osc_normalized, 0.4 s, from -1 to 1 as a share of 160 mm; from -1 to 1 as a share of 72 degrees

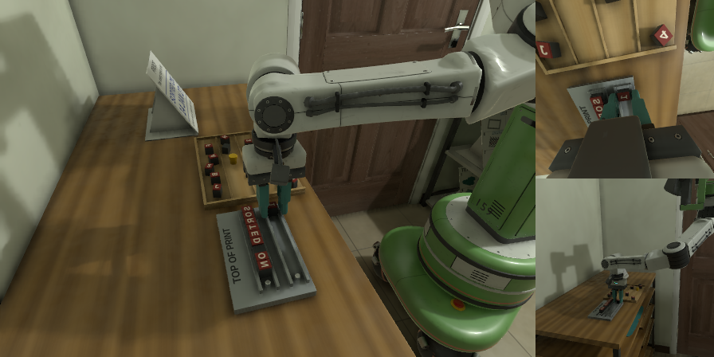R 775 216 38, 0 0 -100, -100 -8 0, 26. Base. Camera 863 634 412, -15 -79 -59, -98 18 0

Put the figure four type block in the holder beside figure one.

[-0.002, -0.004, 0.038, 0.000, 0.000, 0.000, 0.45, 0.000, 0.000, 0.000]
